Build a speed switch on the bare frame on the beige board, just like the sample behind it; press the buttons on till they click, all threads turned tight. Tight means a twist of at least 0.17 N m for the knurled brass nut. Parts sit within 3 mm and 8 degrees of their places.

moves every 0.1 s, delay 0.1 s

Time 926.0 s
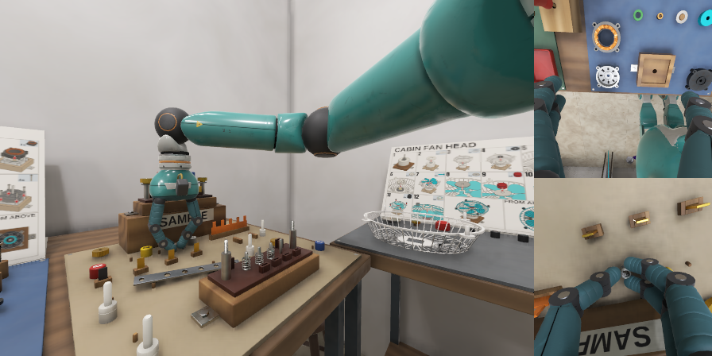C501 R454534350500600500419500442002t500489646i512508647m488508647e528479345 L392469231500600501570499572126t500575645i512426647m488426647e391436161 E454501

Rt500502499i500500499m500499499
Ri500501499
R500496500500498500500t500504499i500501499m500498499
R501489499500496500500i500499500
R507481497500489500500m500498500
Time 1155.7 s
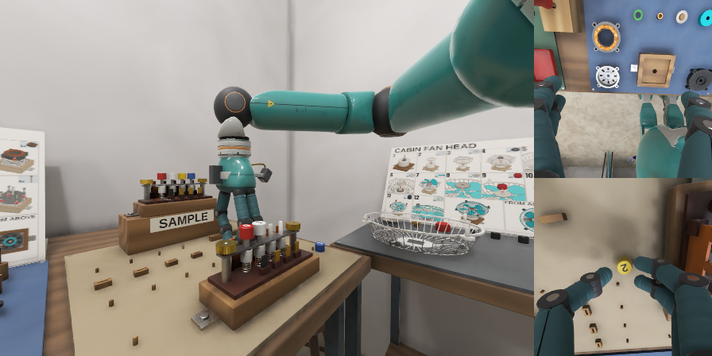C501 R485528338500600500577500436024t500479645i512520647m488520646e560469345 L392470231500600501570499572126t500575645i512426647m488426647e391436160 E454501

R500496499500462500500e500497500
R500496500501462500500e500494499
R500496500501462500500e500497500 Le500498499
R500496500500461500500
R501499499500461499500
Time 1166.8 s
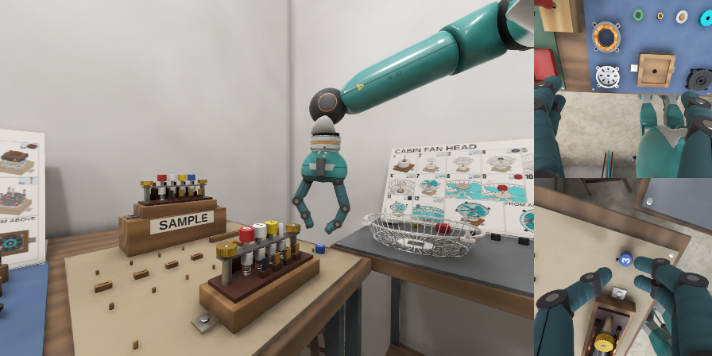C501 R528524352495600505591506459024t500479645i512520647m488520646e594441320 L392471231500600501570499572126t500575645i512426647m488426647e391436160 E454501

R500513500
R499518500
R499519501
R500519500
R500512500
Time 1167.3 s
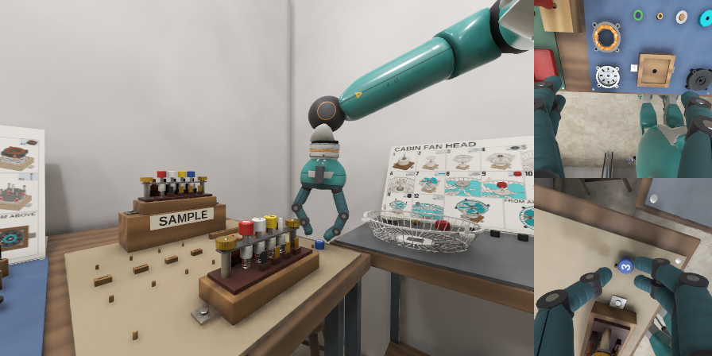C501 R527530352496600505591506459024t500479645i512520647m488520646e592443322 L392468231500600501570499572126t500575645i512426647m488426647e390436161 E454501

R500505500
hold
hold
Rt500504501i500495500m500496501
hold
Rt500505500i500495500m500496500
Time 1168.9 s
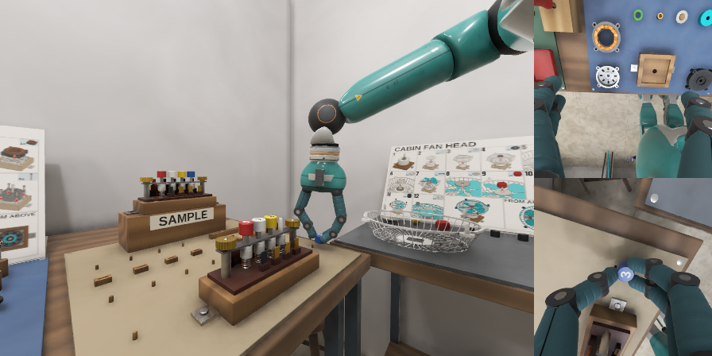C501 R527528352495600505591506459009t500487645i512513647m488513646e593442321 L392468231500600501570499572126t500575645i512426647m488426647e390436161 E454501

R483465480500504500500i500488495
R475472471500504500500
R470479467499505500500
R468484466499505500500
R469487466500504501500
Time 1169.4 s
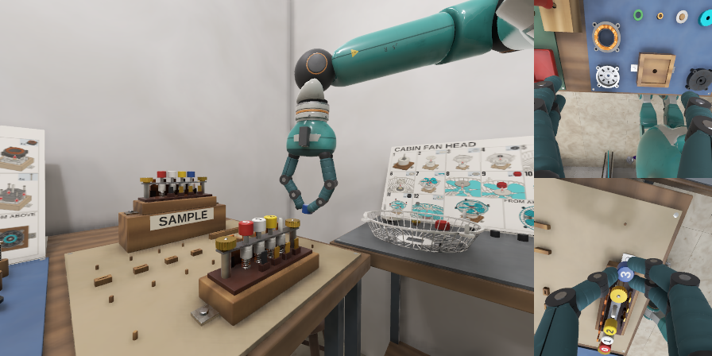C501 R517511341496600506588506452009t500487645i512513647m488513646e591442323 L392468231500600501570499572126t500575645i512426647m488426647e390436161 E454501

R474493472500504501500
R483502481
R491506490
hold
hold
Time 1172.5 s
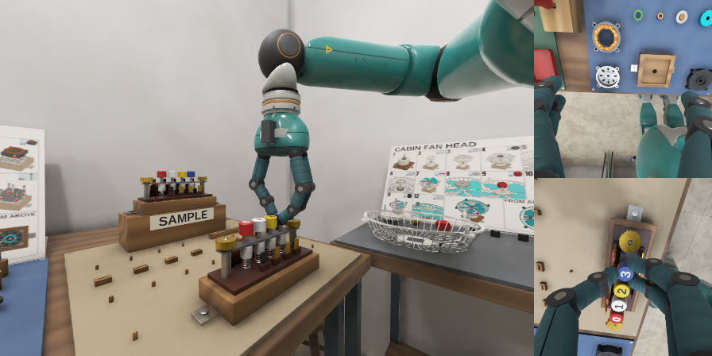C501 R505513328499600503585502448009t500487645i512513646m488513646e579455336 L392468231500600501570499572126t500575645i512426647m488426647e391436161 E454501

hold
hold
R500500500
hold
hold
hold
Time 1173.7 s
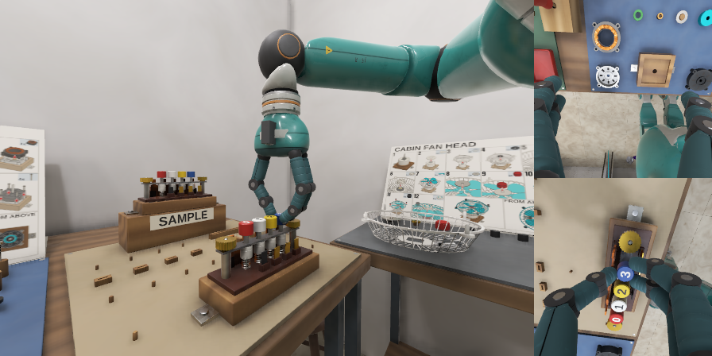C501 R505513328499600503585502448013t500484646i512515647m488515647e579455336 L392469231500600501570499572126t500575645i512426647m488426647e390436161 E454501

Rt500488500i500513500m500513500
Rt500488500
Rm500509500
hold
hold
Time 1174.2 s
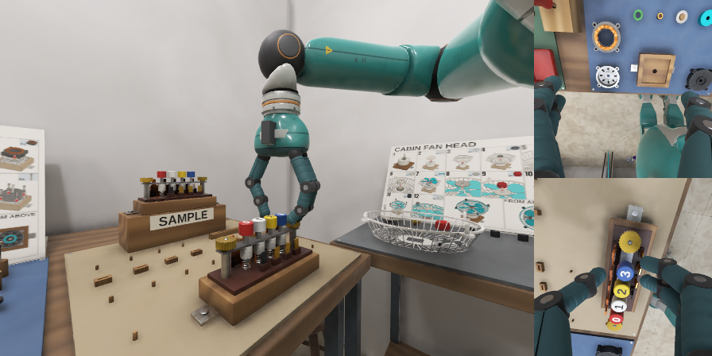C501 R505513328499600503585502448038t500472646i512527647m488527647e579455336 L392469231500600501570499572126t500575645i512426647m488426647e390436161 E454501

hold
R500499500
R500492500
R501483500
R504472500
R509464500
R518461501
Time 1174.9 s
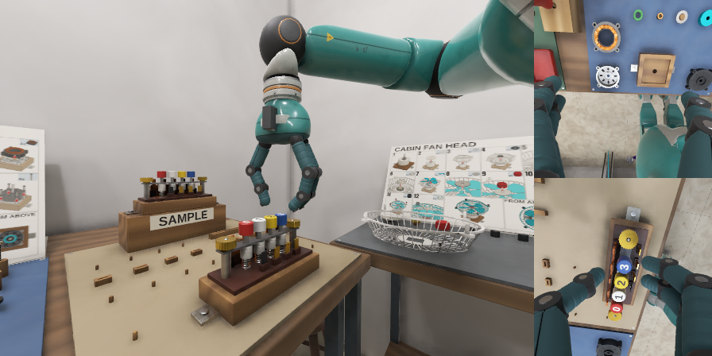C501 R506504328499600503585502448040t500471646i512528647m488528647e581452334 L392469231500600501570499572126t500575645i512426647m488426647e391436161 E454501

R525464502
R524474502
R517484501
R508492501
hold
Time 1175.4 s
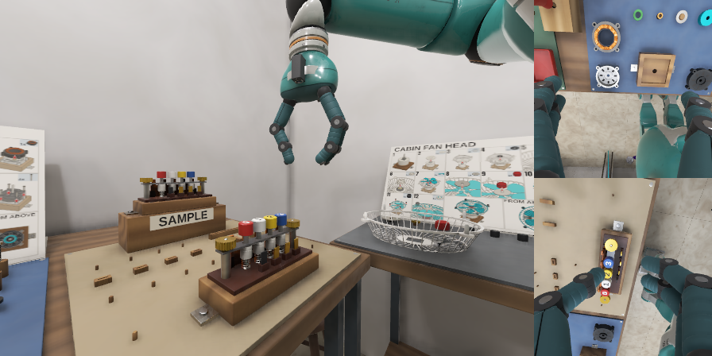C501 R516490329499600503585503447040t500471646i512528647m488528647e590444325 L392469231500600501570499572126t500575645i512426647m488426647e390436161 E454501

hold
hold
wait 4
R501500500
hold
hold
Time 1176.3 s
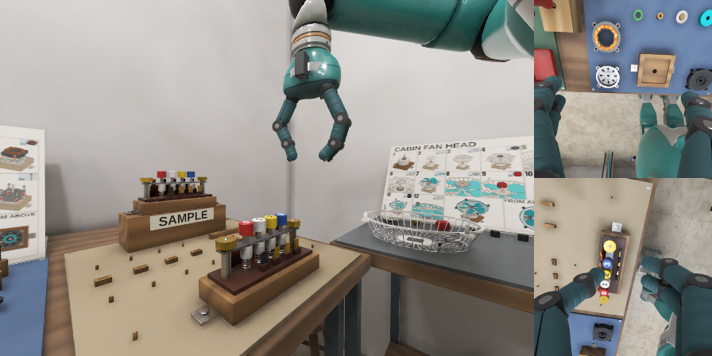C501 R517490329499600503585502447040t500471646i512528647m488528647e590443324 L392469231500600501570499572126t500575645i512426647m488426647e390436161 E454501

hold
hold
hold
hold
hold
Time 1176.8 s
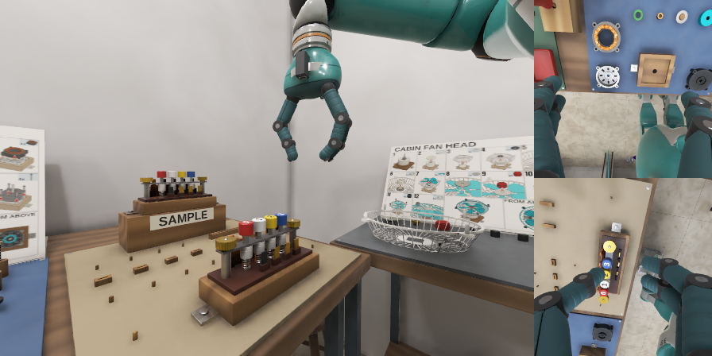C501 R517490329499600503585502447040t500471646i512528647m488528647e591443324 L392469231500600501570499572126t500575645i512426647m488426647e390436161 E454501

hold
hold
hold
hold
hold
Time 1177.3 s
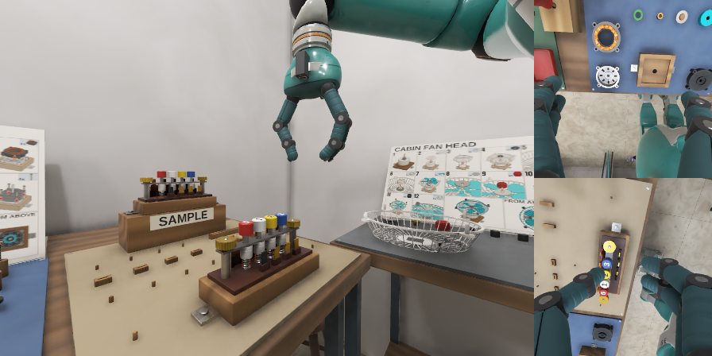C501 R517490329499600503585502447040t500471646i512528647m488528647e591443324 L392469231500600501570499572126t500575645i512426647m488426647e390436161 E454501

done
